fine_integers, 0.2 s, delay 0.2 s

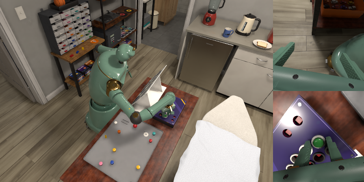R 605 -319 787, 0 0 -100, -86 -51 0, 37. L 209 352 558, 49 -42 -77, -65 -76 0, 110. Base. Camera 403 -1207 1930, -4 71 -71, 100 8 3
60472,-31903,78720,27244,-15556,-10,3661,20933,35239,55806,25803,-9587,9355,11000,0,0,0

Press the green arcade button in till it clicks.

60470,-31876,79869,27248,-15546,-8,2861,20937,35241,55803,25803,-9588,9353,11000,4,11,3
